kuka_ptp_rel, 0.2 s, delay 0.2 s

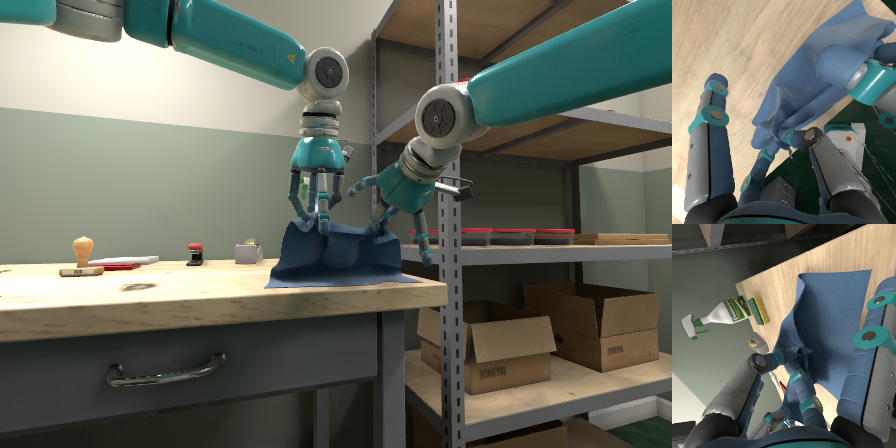R joints 110 8 -78 48 82 -37 -96, 632 207 1002, 57 62 -54, -82 38 -43, 0, tips 0 -4 124, 100 0 105, 0 9 125, -75 0 122. L joints 130 60 -116 82 -66 78 -12, 567 296 1010, 21 16 -96, 64 -77 1, 0, tips 0 1 121, 78 0 121, 0 -12 121, -78 0 121. Torso joints 311. Camera 157 42 976, 88 47 5, 47 -88 0

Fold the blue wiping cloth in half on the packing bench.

R: PTP_REL {A1 -1.01, A2 -1.18, A3 -2.18, A4 -0.22, A5 -10.32, A6 7.18, A7 7.55}
L: PTP_REL {A1 0.06, A2 2.10, A3 -0.85, A4 1.62, A5 -3.62, A6 -2.72, A7 -2.51}
